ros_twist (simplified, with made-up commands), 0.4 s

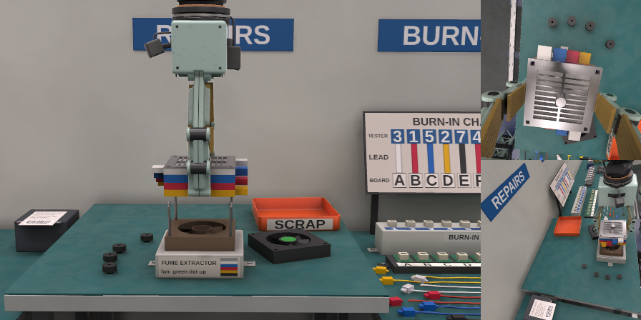R 684 -338 148, 0 0 -100, 1 -100 0, 107. Base. Camera 613 602 334, 1 -99 -17, -100 -1 0

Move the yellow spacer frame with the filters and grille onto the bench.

twist: {linear: {x: 0.010, y: -0.168, z: 0.016}, angular: {x: 0.00, y: 0.00, z: 0.00}}
gripper: {position: 0.104}
cmd_vel: {linear: {x: 0.000, y: 0.000}, angular: {z: 0.000}}
